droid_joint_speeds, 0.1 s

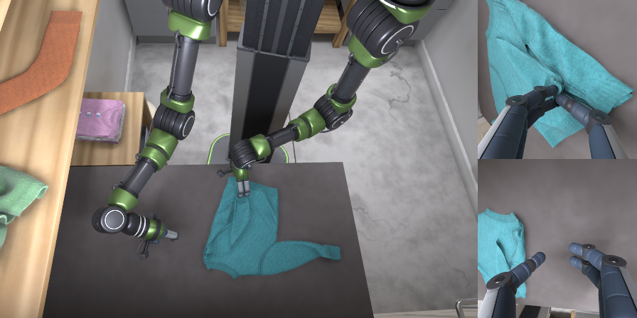R joints 15 20 76 52 -110 82, 563 -239 120, -2 21 -98, 10 -97 -21, 36, tips 0 -27 146, 12 26 147, -12 26 147. L joints -52 -8 101 9 -95 77, 332 -16 37, 46 21 -86, -79 -35 -51, 0, tips 0 6 144, 12 -7 146, -12 -7 146. Torso joints 721. Base. Camera 734 -39 1186, -42 -1 -91, -17 98 7

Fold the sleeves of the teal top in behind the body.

[0.00, 0.00, 0.00, 0.00, 0.00, 0.00, 0.72, 0.000, 0.000, 0.000, 0.000, 0.000, 0.000, 0.000, 0.000, 0.000, -0.32, -0.16, 0.04, -0.24, 0.17, -0.01, 1.00, 0.000, 0.000, 0.000, 0.000, 0.000, 0.000, 0.000, 0.000, 0.000, 0.000, 0.000, 0.000, 0.00]
